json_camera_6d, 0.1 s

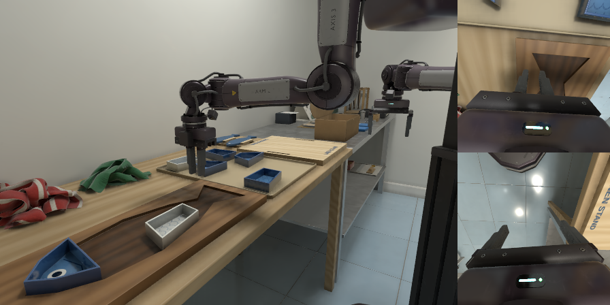R 596 -76 1065, 3 97 25, -88 -10 47, 110. L -88 49 787, 2 97 24, 81 12 -58, 22. Base. Camera 314, -3 -97 -25
{"right": {"position": [0.596, -0.076, 1.065], "rotation": [-0.480, 0.228, -0.847, -0.877, -0.096, 0.471], "gripper": 0.110}, "left": {"position": [-0.088, 0.049, 0.787], "rotation": [0.591, -0.207, 0.780, 0.806, 0.124, -0.578], "gripper": 0.022}, "base": [0.000, 0.000, 0.000]}

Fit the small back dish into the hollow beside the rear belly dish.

{"right": {"position": [0.595, -0.076, 1.065], "rotation": [-0.480, 0.227, -0.847, -0.877, -0.097, 0.471], "gripper": 0.110}, "left": {"position": [-0.072, 0.034, 0.845], "rotation": [0.595, -0.211, 0.775, 0.803, 0.124, -0.583], "gripper": 0.022}, "base": [0.000, 0.000, 0.000]}
